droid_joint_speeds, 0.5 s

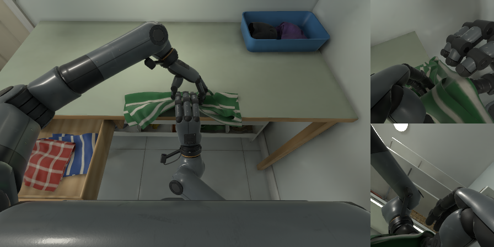R joints -15 13 -56 112 32 60 -58, 426 11 912, 99 8 15, -15 -1 99, 21, tips 17 28 124, 25 66 125, 6 66 124, -14 65 121. L joints 54 40 -51 99 101 -76 -25, 478 -8 845, -34 1 -94, 0 100 1, 73, tips 17 -2 124, 28 -91 125, 6 -91 125, -17 -91 121. Torso joints 572. Base. Head 0 60. Camera 117 0 1310, 50 0 -87, 0 -100 0

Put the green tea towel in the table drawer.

[0.00, 0.00, 0.00, 0.00, 0.00, 0.00, 0.00, 0.78, 0.000, 0.000, 0.000, 0.000, 0.000, 0.000, 0.000, 0.000, 0.000, 0.000, 0.000, 0.000, -0.01, 0.00, 0.00, 0.01, -0.01, 0.01, 0.00, 0.36, 0.000, -0.008, 0.000, -0.002, 0.016, 0.000, 0.000, 0.016, 0.000, 0.000, 0.013, 0.000, 0.000, 0.000, 0.000, 0.000, 0.00, 0.00]
